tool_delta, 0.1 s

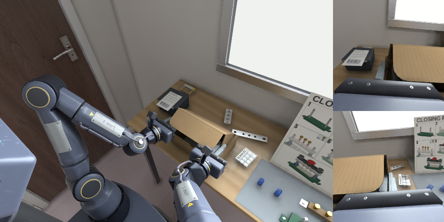R 129 616 369, 64 31 70, 74 -1 -67, 2. L -26 616 511, 65 31 70, 73 1 -68, 18. Base. Camera 745, -8 74 67, 99 11 0

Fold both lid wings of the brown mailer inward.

R500500501500500500498 L501500501500500500503 B500500500
